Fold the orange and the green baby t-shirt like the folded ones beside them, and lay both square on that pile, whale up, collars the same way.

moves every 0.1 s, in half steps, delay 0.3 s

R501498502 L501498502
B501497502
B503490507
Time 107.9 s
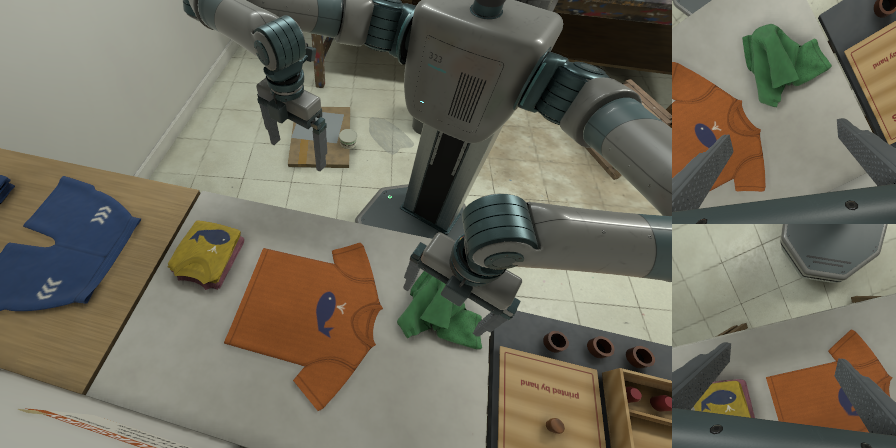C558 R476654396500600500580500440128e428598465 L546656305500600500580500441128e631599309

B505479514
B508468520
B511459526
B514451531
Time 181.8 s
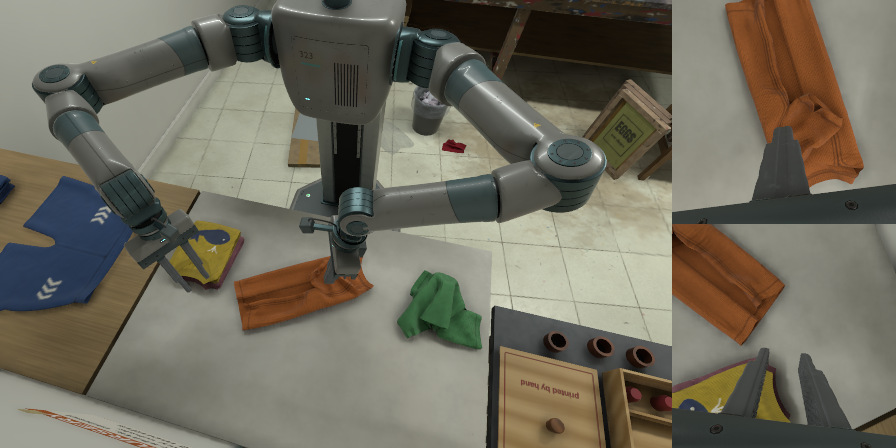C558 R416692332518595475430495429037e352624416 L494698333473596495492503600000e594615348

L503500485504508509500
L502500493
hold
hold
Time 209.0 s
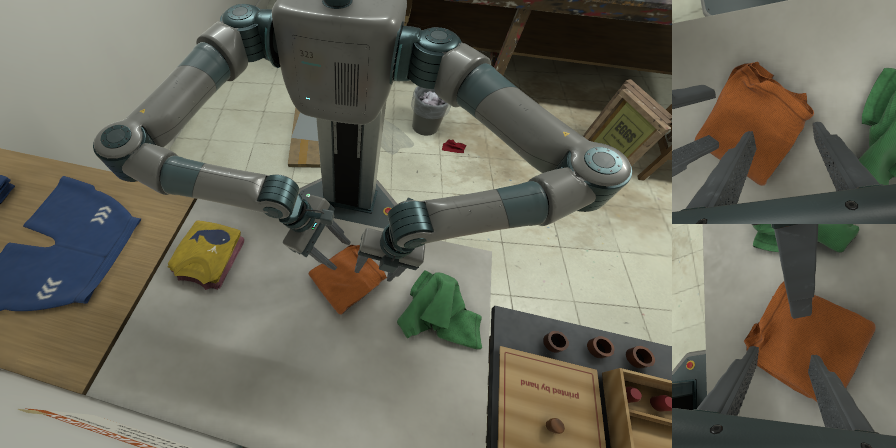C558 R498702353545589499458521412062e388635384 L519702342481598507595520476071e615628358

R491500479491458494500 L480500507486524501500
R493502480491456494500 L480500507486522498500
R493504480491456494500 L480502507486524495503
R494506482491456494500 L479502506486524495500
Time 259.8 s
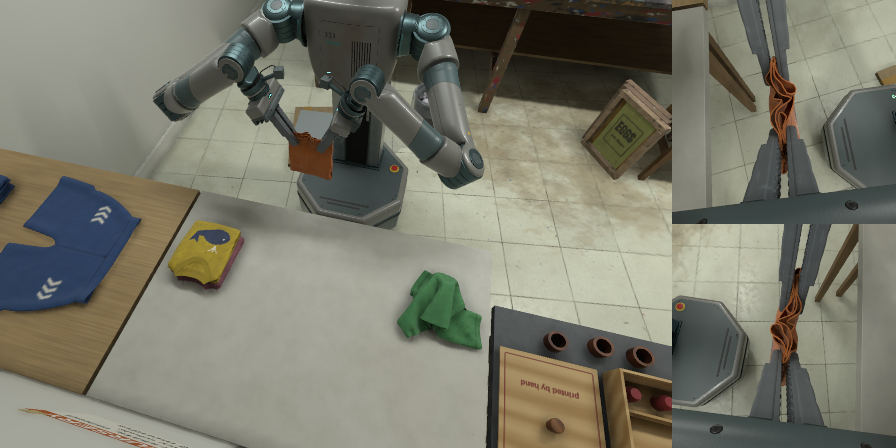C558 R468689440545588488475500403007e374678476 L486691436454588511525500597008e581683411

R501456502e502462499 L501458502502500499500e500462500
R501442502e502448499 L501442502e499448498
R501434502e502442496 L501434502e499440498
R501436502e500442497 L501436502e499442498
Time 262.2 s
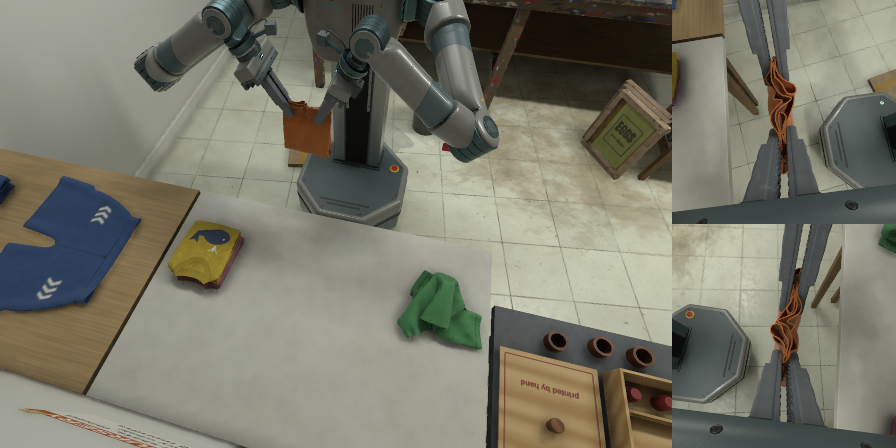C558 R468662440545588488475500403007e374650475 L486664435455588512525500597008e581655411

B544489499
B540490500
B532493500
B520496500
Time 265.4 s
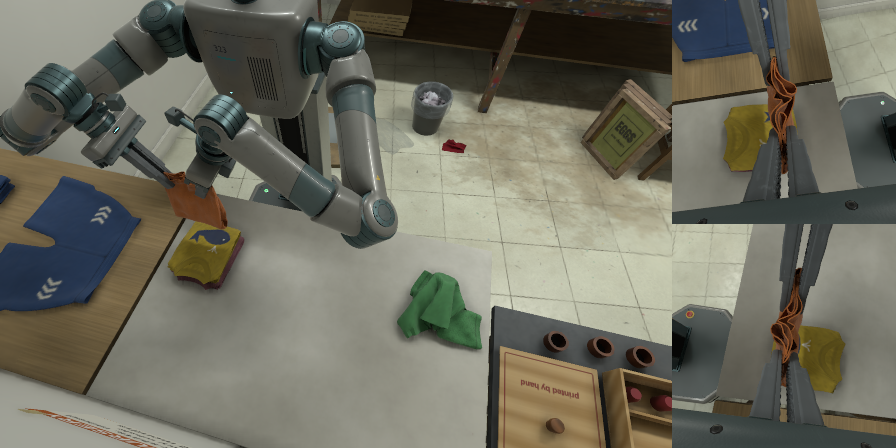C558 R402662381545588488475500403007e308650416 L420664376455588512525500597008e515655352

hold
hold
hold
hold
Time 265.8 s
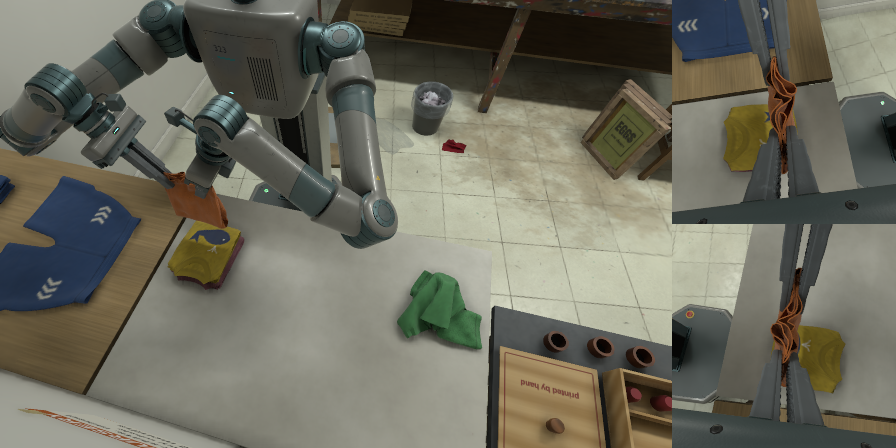C558 R402662381545588488475500403007e308650416 L420664376455588512525500597008e515655352

hold
R501502502504500499500 L501502502504500499500e506498501
R500506500506500498500 L500506500506500498500e514492499
R500512497513500498500 L500512497513500498500e523488500
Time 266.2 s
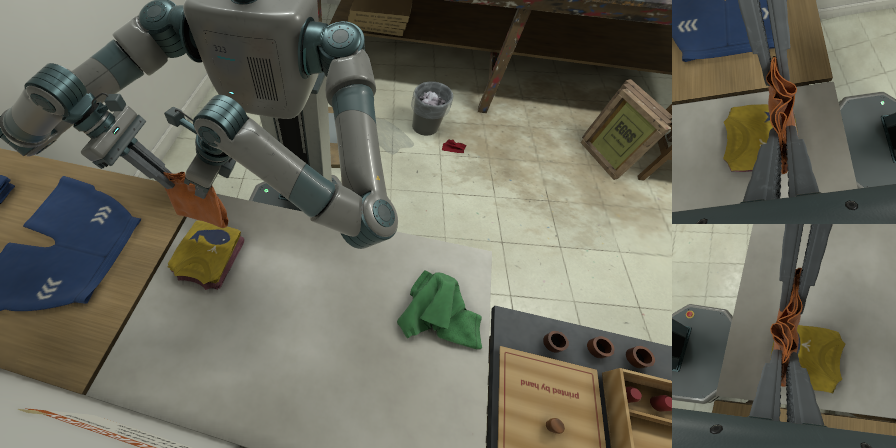C558 R402662381545588488475500403007e308650416 L420664376455588512525500597008e515655352

R501516494519500495500 L502516496519500495500
R501522494524500495500 L501520494524500495500
R500524493525500493500 L501524494527500492500
R500526493527500492500 L498526494527500492500
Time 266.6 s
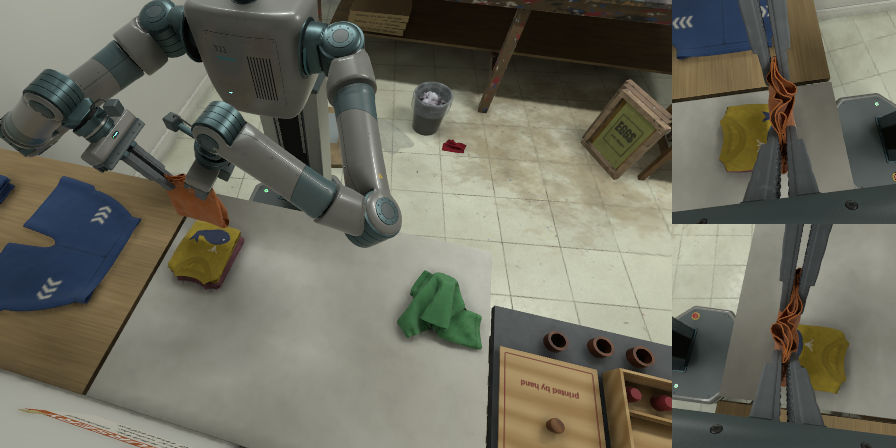C558 R402664380547588494475507403007e309652416 L420666376456588518525493597008e518654352

R500526493527502492500 L499526496528500494500
R500526493528502494500 L501526494528500494500
R500526493528502494500 L501526494528500494500
R500526493528500494500 L501526494527500492500
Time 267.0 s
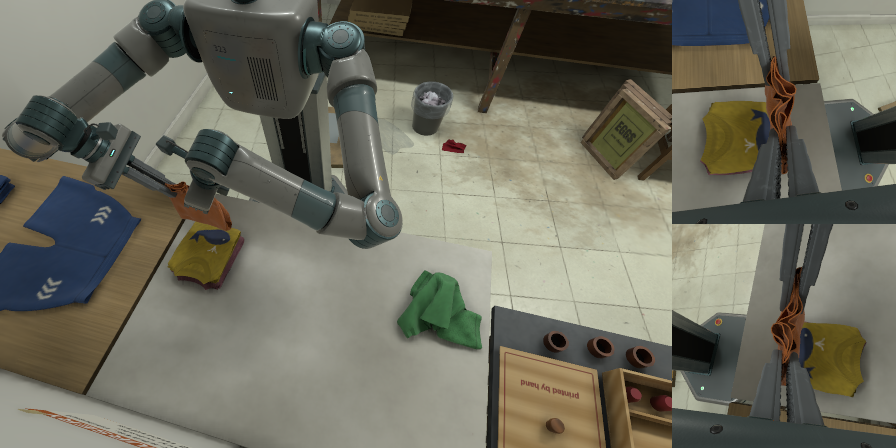C558 R402668379550586507476522405007e310655415 L419670374460586530524478595008e518657352

R500526493527500492500 L501526494527500492500
R500524493525500493500 L501524494525500493500
R501522494524500495500 L499522496524500495500
R502516496519500495500 L500518497518500494500
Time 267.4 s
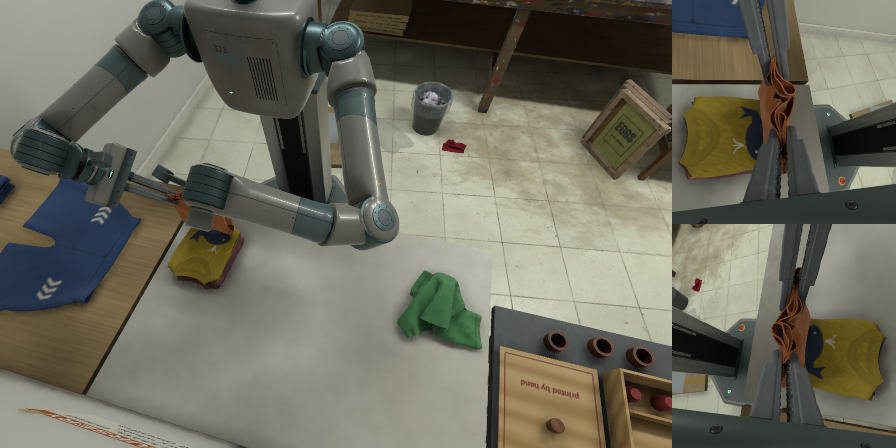C558 R402673377554581523477540412007e313660414 L419675373464581546523460588008e516662354

R502512499513500498500e502502499 L500512497512500496500
R500506500e497494500
L501500502504500499500
hold
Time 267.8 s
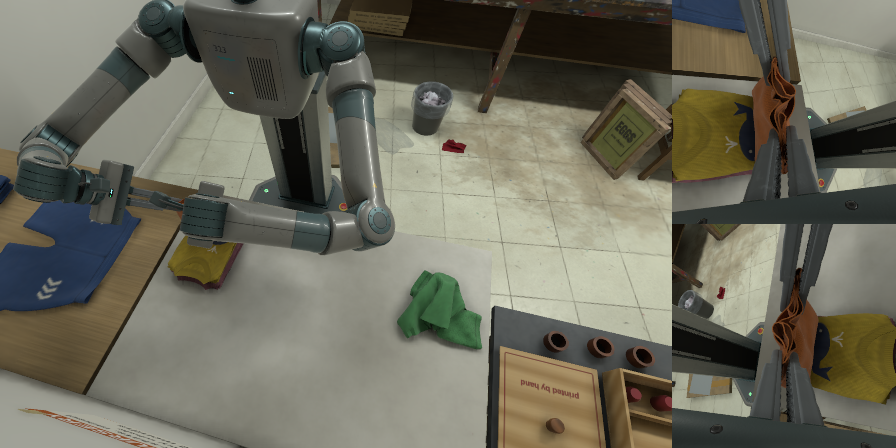C558 R402677376557575532478552417007e315663413 L419679372466576556522448583008e515665355

hold
hold
hold
hold
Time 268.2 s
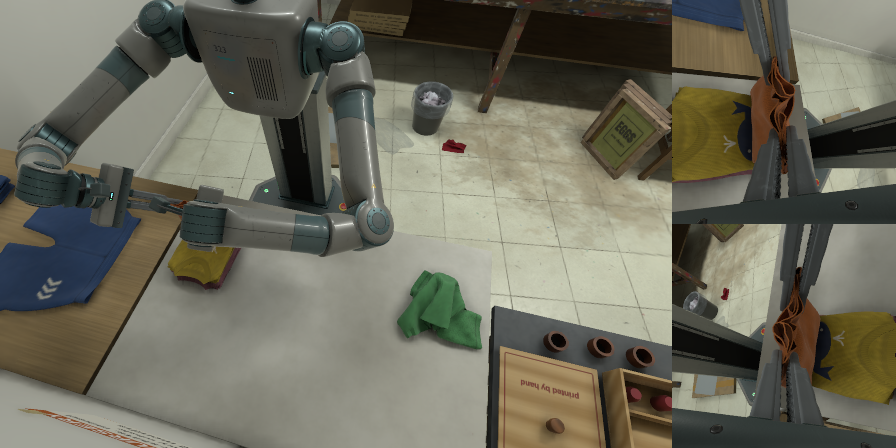C558 R401677376557575533478553418007e314661413 L419679372467575557521447582008e514666355

hold
R501498502502500499500
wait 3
R502498506 L502498506
R504498512502500499500 L503498510502500499500
R505498516504500499500 L505500516504500499500
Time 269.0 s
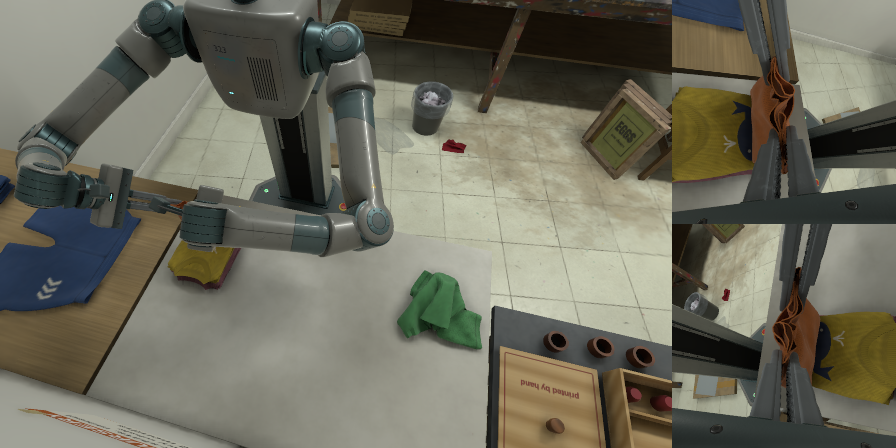C558 R401677376557575533478553418007e314662413 L419679372467575557521447582008e514666355

R506500521 L506500521506500498500
R506502521506500498500 L507502522509500498500
R506504521508500497500 L506502521509500498500
R504506512510500497500 L504506512509502498500
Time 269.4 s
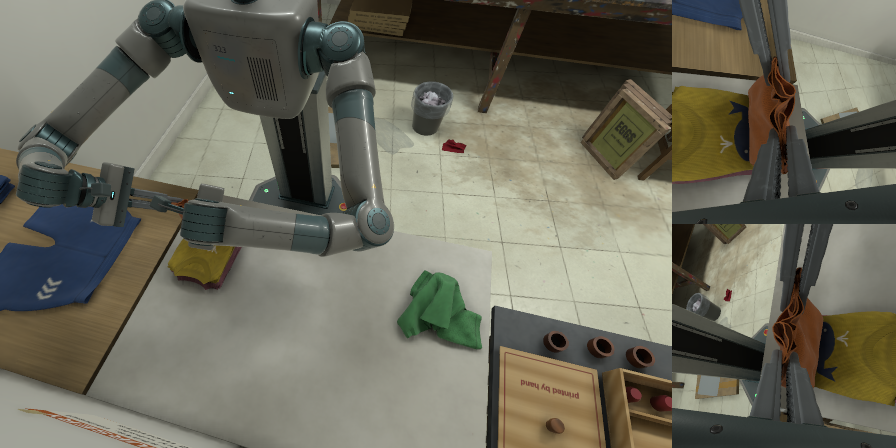C558 R402677378558574535478555419007e314662414 L420679374467574559521445581008e515667355

R501510504509500498500 L501510504509502498500
R499516496509500498500 L499516496508500497500
R497520490506500498500 L498520491506500498500
R498522484506500498500 L496522485506500498500
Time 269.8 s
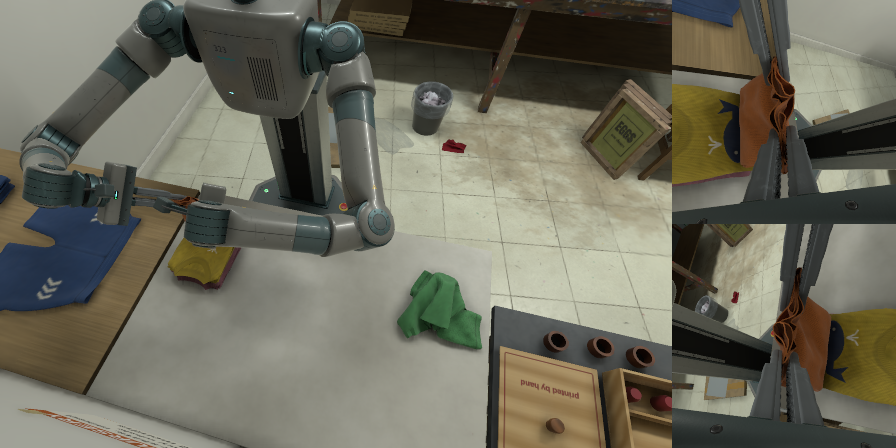C558 R403679380559571538479559422007e314664415 L420680376468571563521441578008e515669356

R497520482506500498500 L497520482506500498500
R495520481507500500500e512502489 L495518481506500498500
R495518476507500500500e509492488 L496518478506500498500e495492496
R493518475507500500500e505482486 L495518476506500498500e497482492
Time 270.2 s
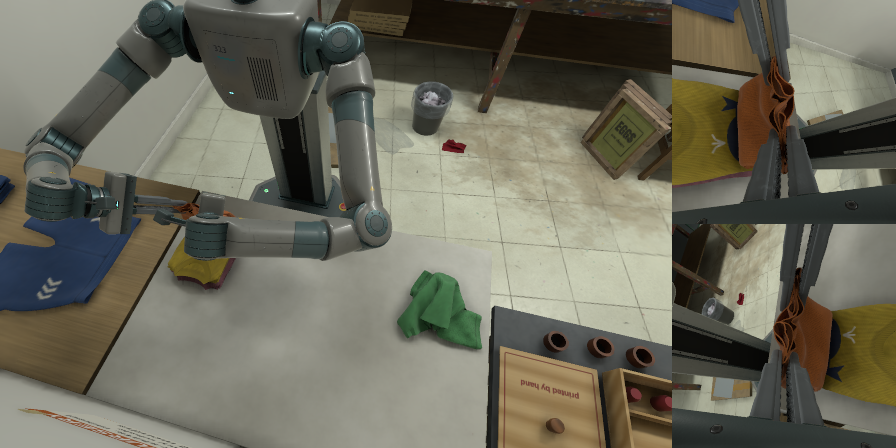C558 R402683377560569541480562424007e316666414 L419684373469569566520437575008e514670357

R495516474506500498500e508486487 L495516474506498498500e494482492
R493518475504500499500 L495518474506498498500e489492496
R495518476504500499500 L493516475506500498500
R495518476504500499500 L495518476506500498500
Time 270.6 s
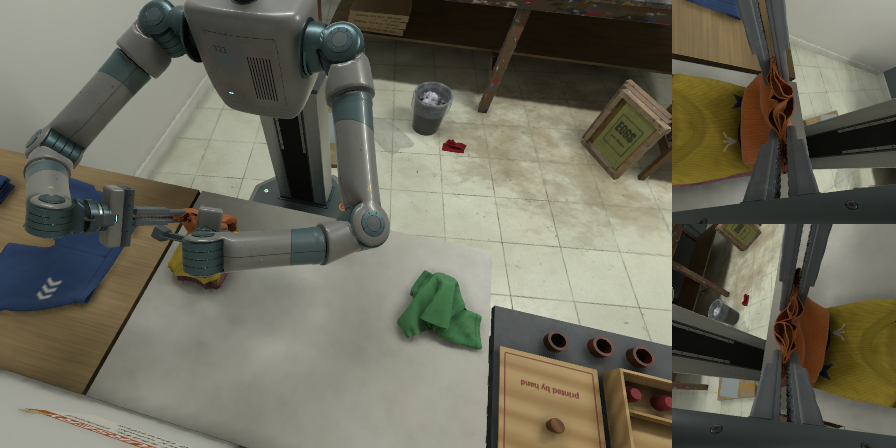C558 R401686373560566544481566427007e317664412 L418688369470567568519434573008e513668356

R495518476506502498500 L493518478504500499500
R495520476506502498500e515494483 L495520476504500499500
R495520476507500500500e511482484 L496520478504500499500
R495518476 L496520478506500498500
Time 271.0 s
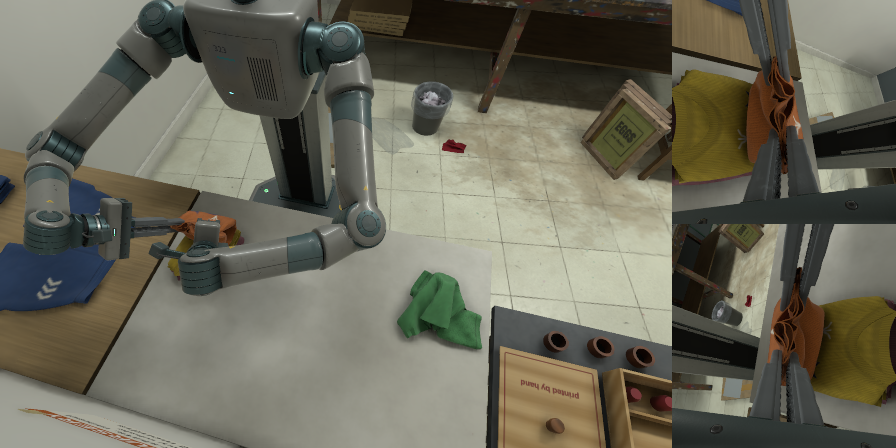C558 R400690368561564546481568429007e319665410 L417691364471564571518431570008e510668356

R495518476504500499500 L494520479506500498500e476492495
R495520476506500498500 L493520478506500498500e477484493
R493520478506500498500 L493518475506500498500e477482493
R495520476507500500500e526498478 L495520476e472488496
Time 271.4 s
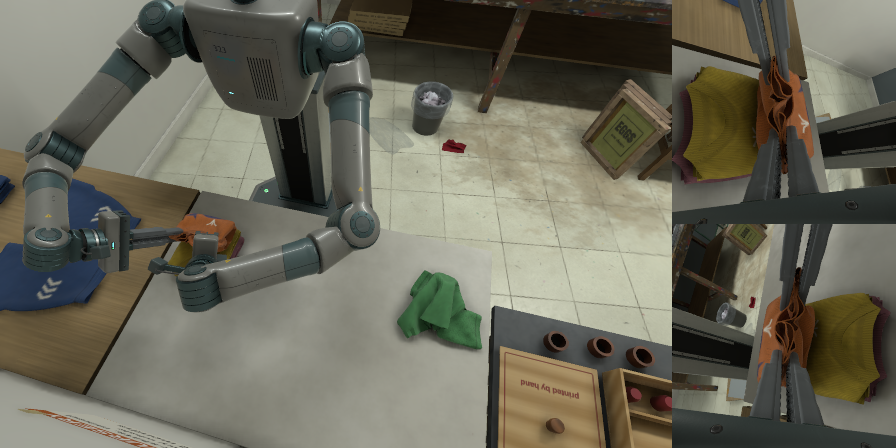C558 R399693364561562548482571432007e320662408 L416694360471562573518429568008e507669356

R496520478e524492479 L495520476504498499500
R496520478504500499500e523486477 L496520478504498499500
R494520479504500499500e525488476 L495520481506500498500
R495518481504500499500 L497518482
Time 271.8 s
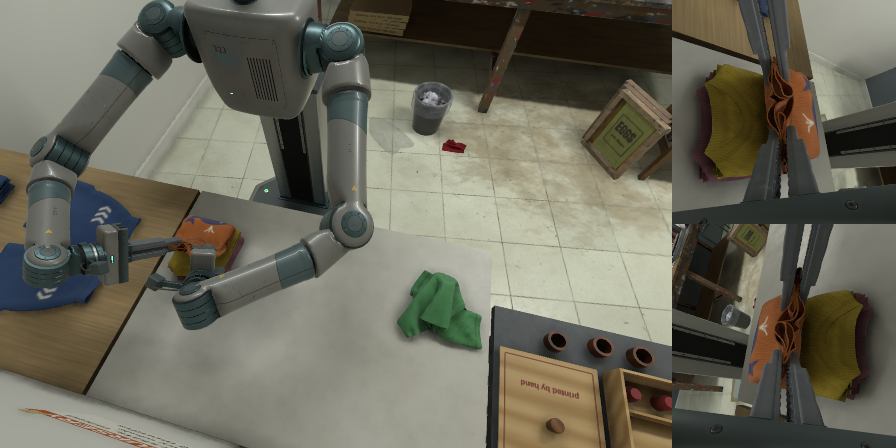C558 R397697359562559551483574435007e325662404 L415699355472560575517426565008e503666354

R496516485504500499500 L496514485503500498500e472488496
R497510490 L497510490e481484495
R500506493 L500506493502500499500e484482495
L500502497e488488497
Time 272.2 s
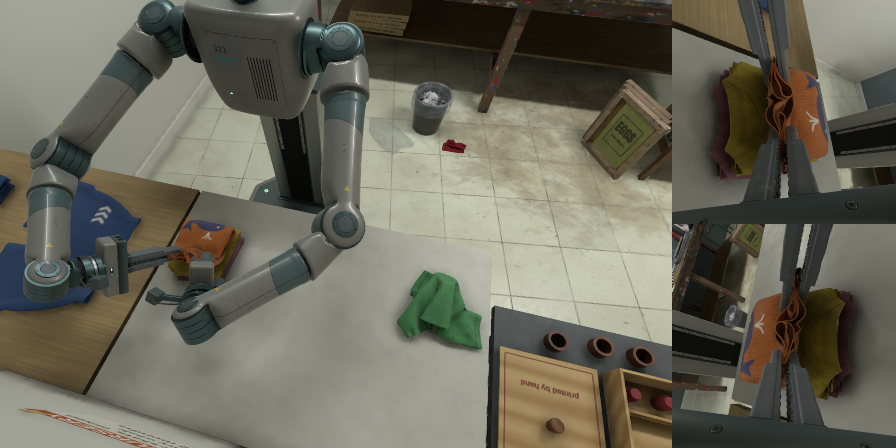C558 R396701355563557553483576437007e328661401 L414702352472558577517424563008e498666354

R500500500
hold
hold
hold
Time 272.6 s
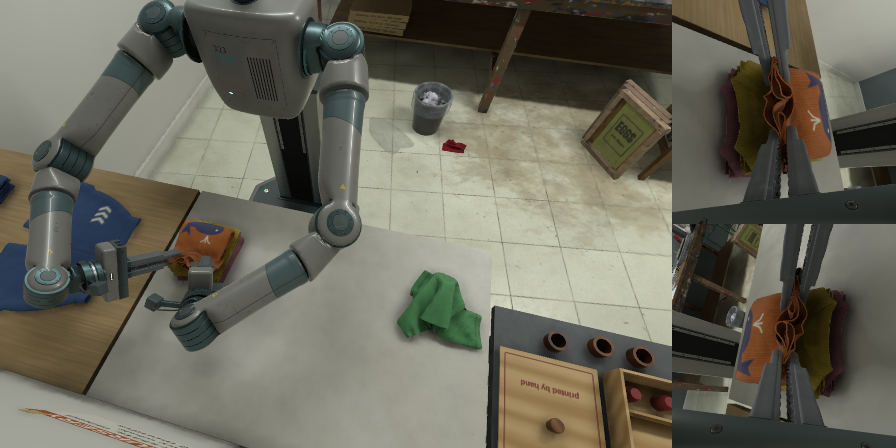C558 R396702354563557553484576438007e330661400 L414703350472557577516424562008e497664354

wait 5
R501498502500500500507 L501498502501500502510
R501496502500500500517 L501498502501500502516
L501496502
R501494502500500500504 L501496502500500500505
R499494498 L502494499
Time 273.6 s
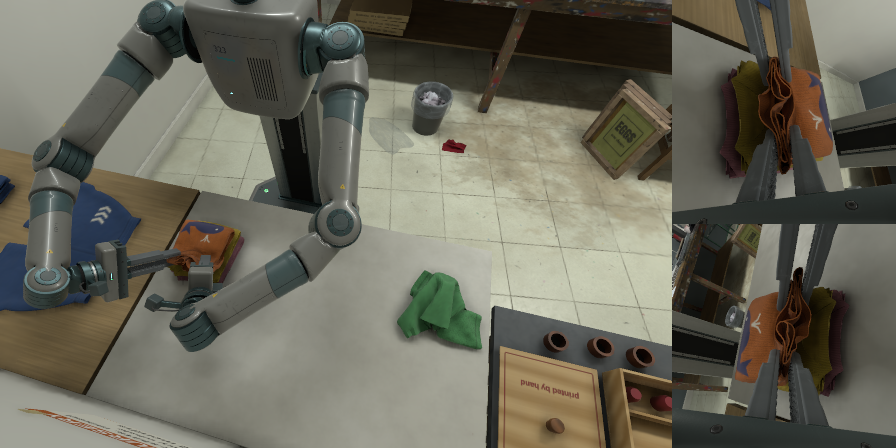C558 R396702354563557553484576437023e330661401 L414703350472557577517423562024e497664354

R496496495 L501496494
R496496491 L502496489
R493498488e517484482 L501498484
R491498484e519476478 L503498480
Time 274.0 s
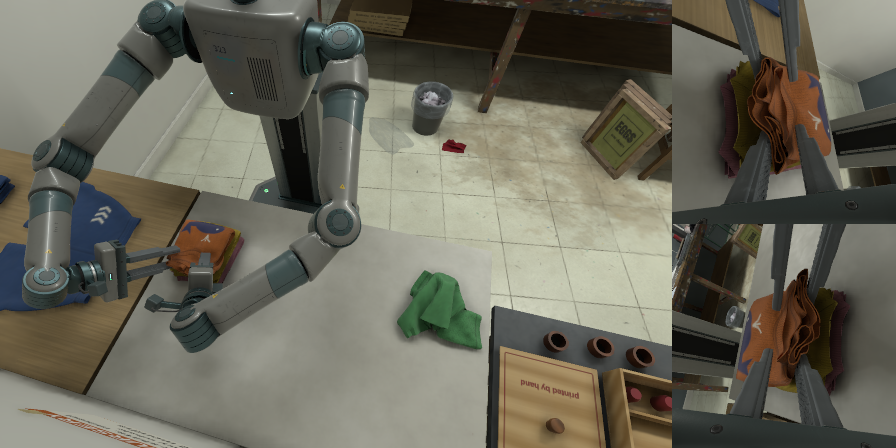C558 R395701353563557553484576438028e330661400 L414703350472557578517423562028e497664354

R487498480e521474479 L502498476
R486498475 L501498472
R485498474 L501498469
R484498472 L500496467
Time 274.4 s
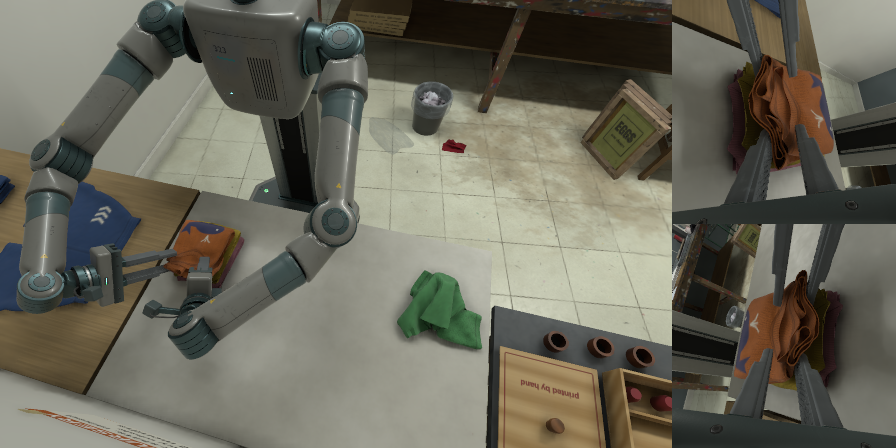C558 R394701351563557553484577438028e331659399 L414703347472556578517423562028e495662353

R484494472 L501496469
R485492474 L503492470
R487490477 L502490473
R488486481 L501484479
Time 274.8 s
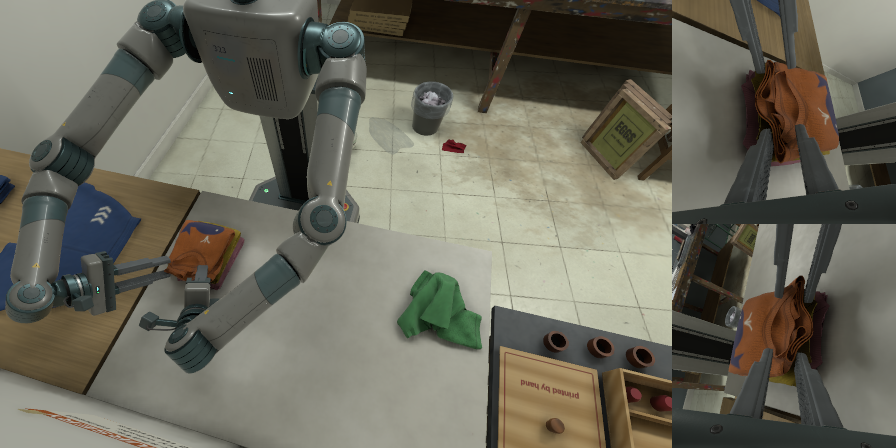C558 R391701345563557553484577438028e337655394 L414703340472556578517423562028e488658353

R492478486 L502478483
R494472492 L503472490
R496470498 L504470495
R498476501 L503476500
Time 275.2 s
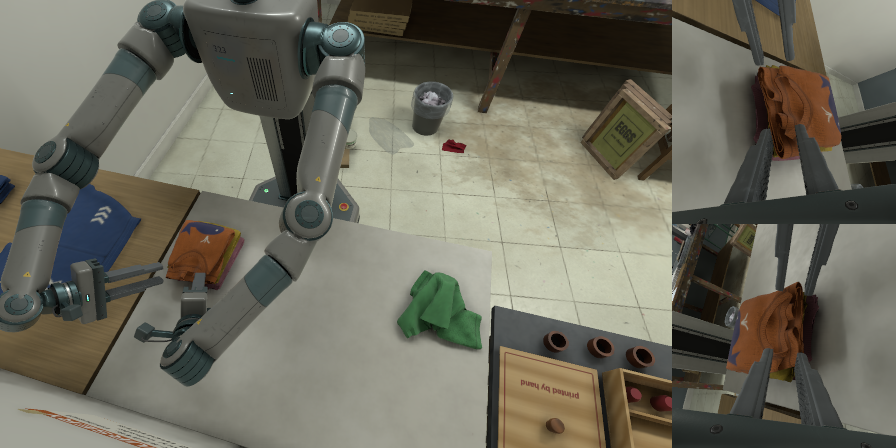C558 R388700341563557553484577438028e342653391 L414701335472556578517423562028e482655353

hold
hold
L504498505
hold
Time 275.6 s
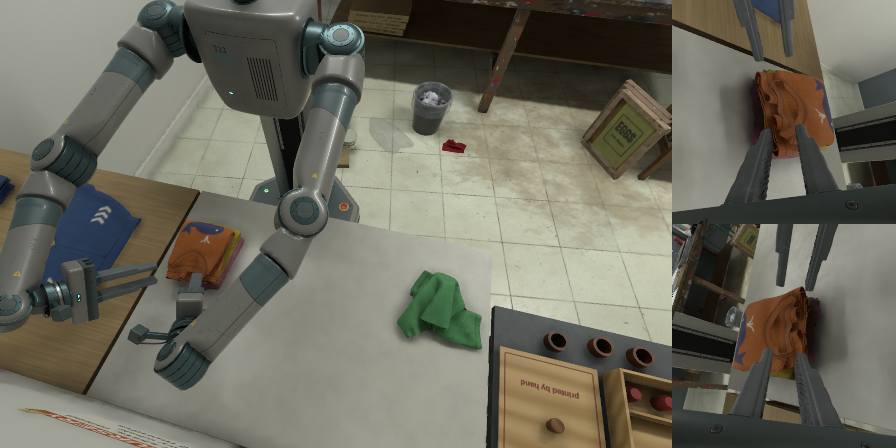C558 R387695340563557553484576438028e343649390 L414697334472557578517423562028e480652352

hold
hold
L502498506
R502498506 L503498508
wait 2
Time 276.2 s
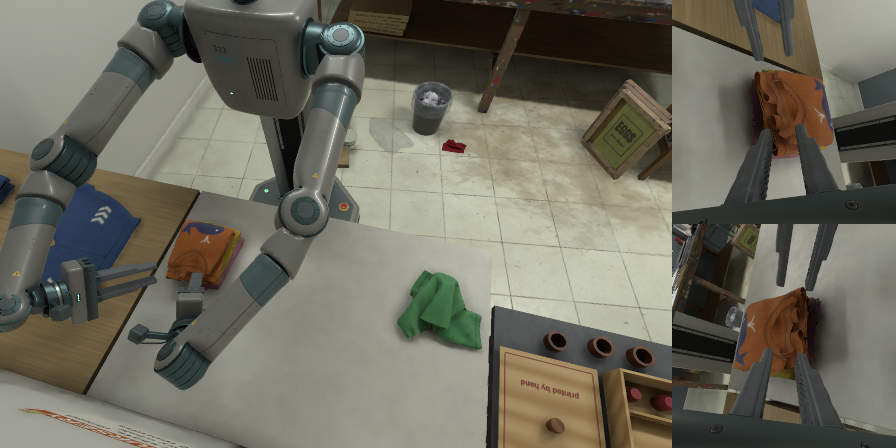C558 R387695340563557553484576438028e343649390 L414697334472557578517423562028e481652352

hold
R501494504 L504494505497500500500
R500492507497498500504 L506492505
R500488507494496502500 L508490504494502502500
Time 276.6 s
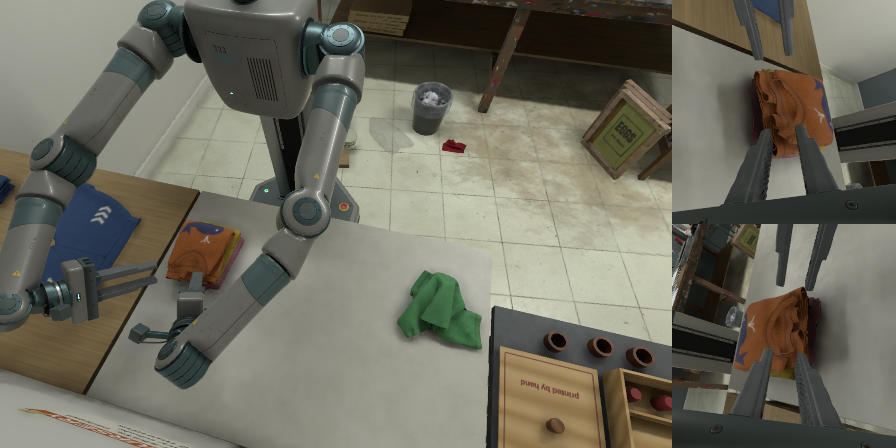C558 R388695340563557553484576438028e343649390 L414697334472557578517423562028e482652352

R500486507490494503508 L511486504491502502504
R499482508487494502500e481480505 L512484503490502503500
R497478510484492502506e478474507 L516480501487504502503e527484492
R498474511482490503500 L517478502485504504500e532476489
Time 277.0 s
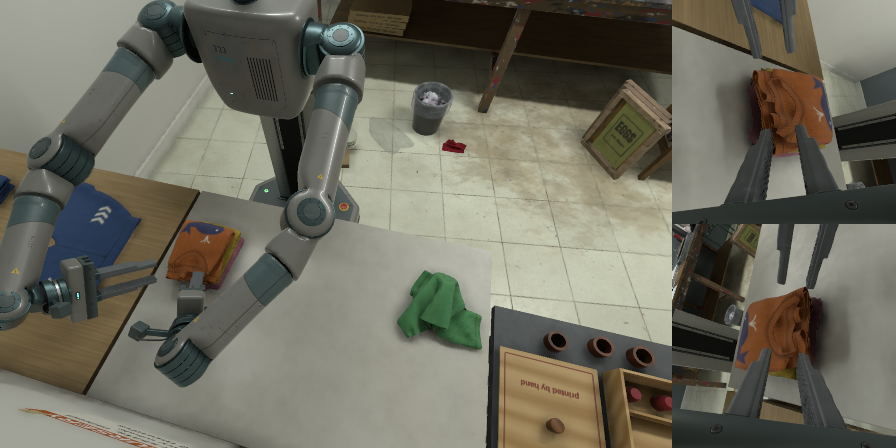C558 R387694340561559553484574435037e341649390 L415696334473559576517425564032e485652352

R498470511480488503507 L520474503482506503504e537472489
R501470514478488504500 L525474503481506505500e548474491
R501466514475486504507 L527470502478506504504e550476492
R502466516474484505500 L528470501478506504500
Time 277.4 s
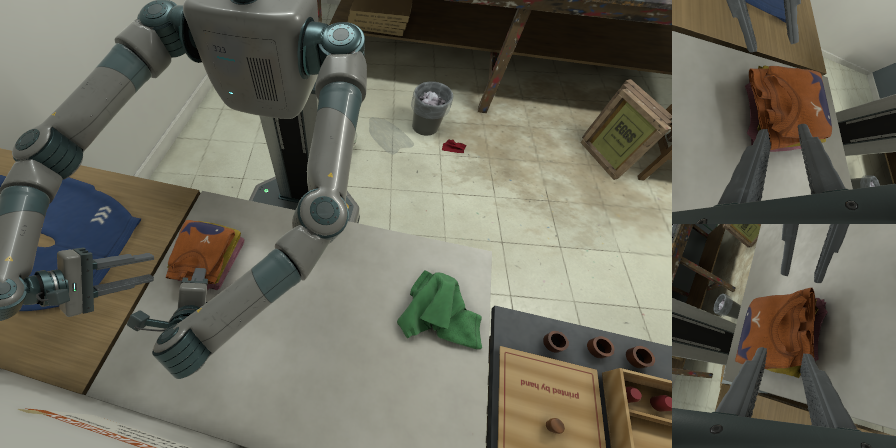C558 R387690342557565550487567427050e334644393 L418692334473565571520432570039e493649350

R502466516472484503508 L531468501478506504504
R502468516471484505500 L533470500476508505500
R502470516471482505507 L534470502476508505503
R505474516474480505500 L533472500475508504500
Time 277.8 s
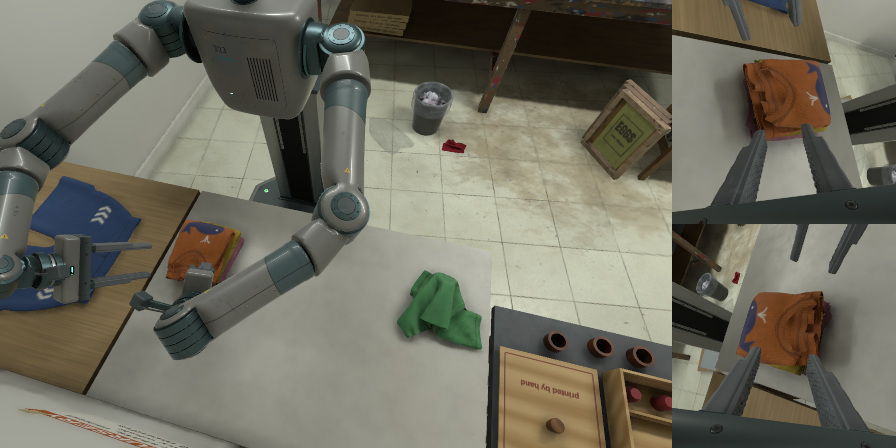C558 R387685344551574544493554416065e328640396 L422687334474574563525442578047e503644349

R506476518475478504504 L534474502477508503500
R507478520478472504500 L534476502480510503500
R506480521480466503505 L535476503481512502504
R509480521482462503500e510470490 L537476502483514501500
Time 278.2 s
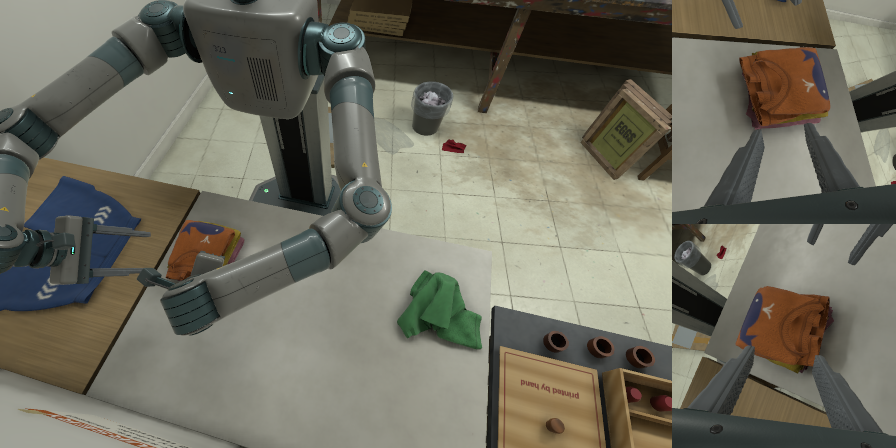C558 R388680346544582536502539408076e323636399 L428683334475582552530455584050e513641349

R510482520482460503504e508456491 L538476504483514501500
R513480520481460505500e508458491 L538478504483514501500
R514482522481460505505e508472494 L539478505483514501504
R517482522482460503500e513478490 L541478504483514501500
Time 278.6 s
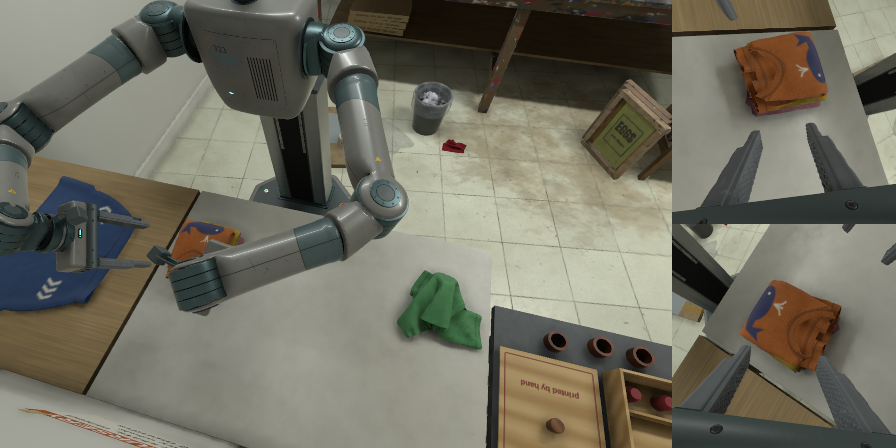C558 R389677350534587534521528406085e323631399 L434679334478587545537465586054e519637349

R516484521482460503504e511472494 L539478505483516501500
R517484522482460503500e510472493 L542480506483514501500
R520484523481460505505 L542480506483514501503
R523482523482460503500 L543476507483514501500e540468510
